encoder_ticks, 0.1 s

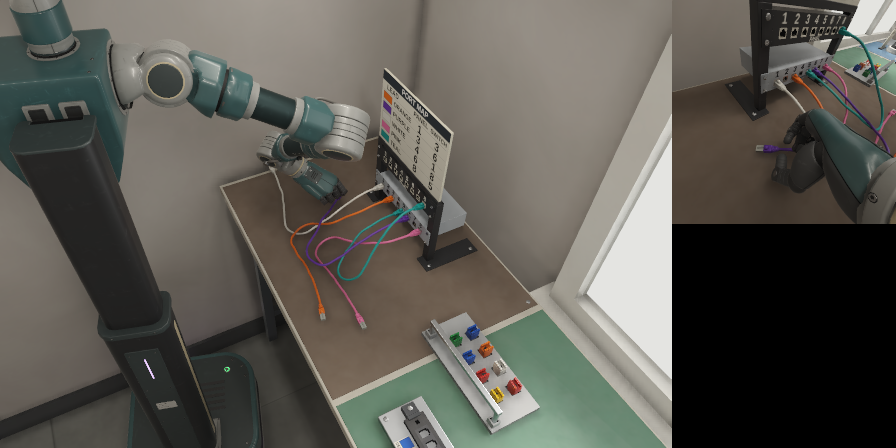R joints -17 65 -32 105 -163 89 4, 254 -488 863, 33 -28 -90, -67 -74 -1, 8, tips 18 30 107, 18 64 108, 6 43 74, -10 40 66, -21 39 60. Torso joints 881. Base. Camera -835 -306 1908, 67 -12 -73, -18 -98 0
1852,2791,1687,3244,189,3060,2094,8,18,30,107,18,64,108,6,43,74,-10,40,66,-21,39,60,881,0,0,2048

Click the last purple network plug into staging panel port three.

1920,2794,1590,3208,185,3026,2119,8,18,30,107,18,63,107,6,44,74,-10,41,66,-21,39,60,882,0,0,2048
